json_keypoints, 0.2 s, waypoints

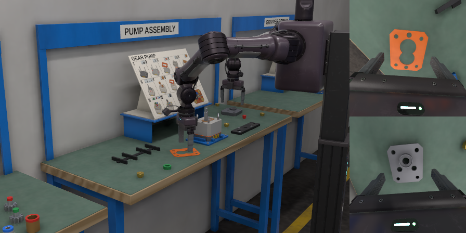R 485 -414 920, 0 1 -100, -100 7 0, 108. L 435 290 888, 0 0 -100, 69 -72 0, 108. Base. Camera -281 1793 1444, 44 -86 -26, -89 -46 1
{"right": {"points": [485.5, -414.6, 1039.9, 549.0, -418.3, 919.6, 421.1, -409.4, 920.2]}, "left": {"points": [434.1, 290.1, 1007.8, 479.0, 244.0, 887.9, 390.4, 336.6, 887.6]}, "base": [0.0, 0.0, 0.000]}

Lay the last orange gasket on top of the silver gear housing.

{"right": {"points": [487.7, -423.6, 1033.9, 551.6, -428.1, 913.8, 423.8, -419.1, 913.9]}, "left": {"points": [434.1, 290.5, 1007.7, 478.9, 244.2, 887.9, 390.2, 336.8, 887.5]}, "base": [0.0, 0.1, 0.000]}
